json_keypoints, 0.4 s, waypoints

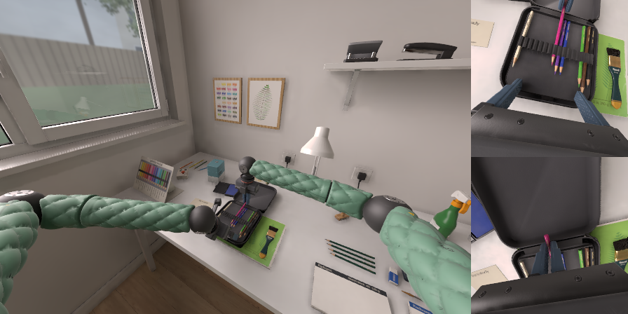R 830 54 60, -1 1 -100, -40 -92 0, 7. L 640 131 51, 52 -22 -83, -39 -92 0, 104. Base. Camera 153 15 639, 89 13 -43, 14 -99 0
{"right": {"points": [831.5, 52.5, 180.4, 835.5, 65.9, 60.5, 824.8, 41.2, 60.4]}, "left": {"points": [577.3, 157.8, 150.1, 615.5, 74.5, 51.0, 663.7, 188.2, 51.0]}, "base": [0.0, 0.0, 0.000]}

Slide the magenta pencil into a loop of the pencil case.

{"right": {"points": [810.3, 61.9, 178.8, 812.1, 72.2, 58.9, 804.2, 53.8, 58.9]}, "left": {"points": [579.4, 157.9, 140.4, 617.0, 75.2, 40.6, 664.4, 189.3, 40.4]}, "base": [0.2, 0.0, 0.000]}
